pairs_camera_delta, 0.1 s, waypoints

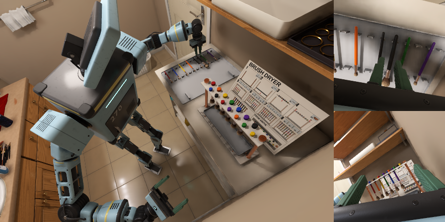R 34 311 621, 67 -70 -26, 66 71 -25, 99. L 243 -454 1225, 21 55 81, 90 -43 7, 22. Base. Camera 906, -20 -53 -82

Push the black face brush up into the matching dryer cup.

R: position x=+0 y=+0 z=+0 rotation rx=-0.3 ry=+0.6 rz=-0.4 | L: position x=+6 y=-2 z=+23 rotation rx=+1.0 ry=-1.5 rz=-1.7 | base forward=+0 left=+0 turn_left=+0.0
